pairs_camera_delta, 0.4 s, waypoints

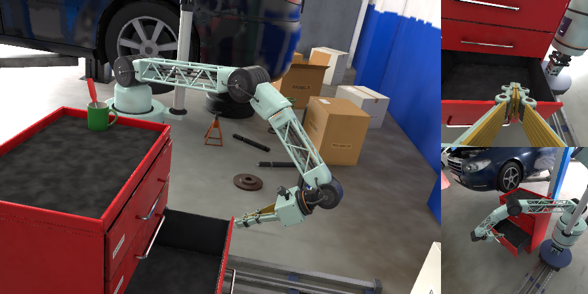R 77 277 1438, -83 35 42, 27 -40 87, 0. Camera 1189, 13 -90 -42

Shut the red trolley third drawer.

position x=+4 y=+146 z=+45 rotation rx=-2.1 ry=-4.3 rz=-8.9
